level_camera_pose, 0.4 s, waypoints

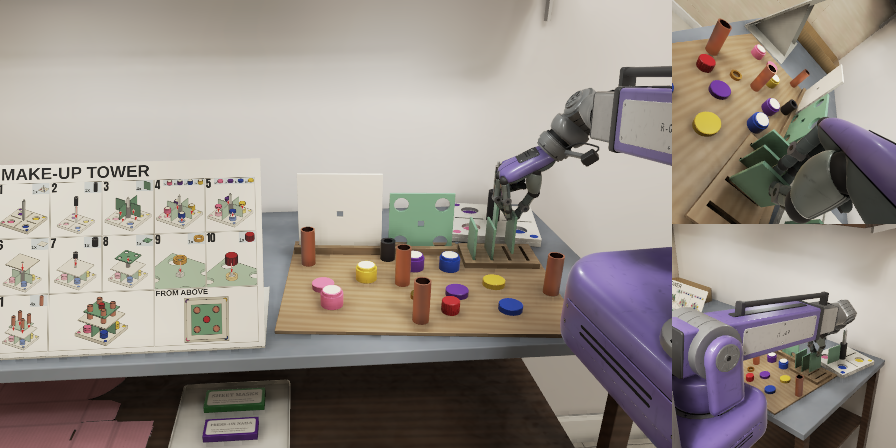R 342 430 1054, 1 99 12, -100 0 4, 1, tips 15 39 122, 24 55 121, 7 54 123, -8 29 69, -17 30 59. Base. Camera 538, 0 39 92, 100 1 0
R586607513501599512400500504001t500500500i500500500m500500500r500500500l500500500 B500500500

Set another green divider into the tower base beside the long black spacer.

R599606529501599513400500504000t502513495i499494498m499493497r500499495l500501499
